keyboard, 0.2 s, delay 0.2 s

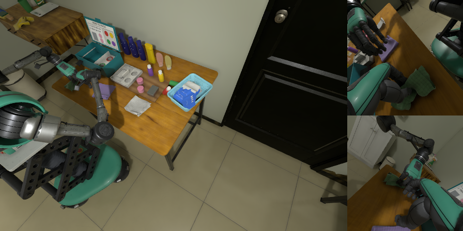R -618 736 706, -28 94 20, -78 -34 52, 55, tips 15 11 124, 21 82 125, 4 82 125, -12 82 122, -27 85 109. L -759 782 783, -15 99 7, -87 -16 47, 1, tips 17 -39 125, 21 -56 127, 4 -54 126, -13 -48 122, -28 -49 109. Base. Camera 1528, -6 86 51, 100 7 0

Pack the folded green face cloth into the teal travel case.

L> d2 f4 s1 k1 l2 x1
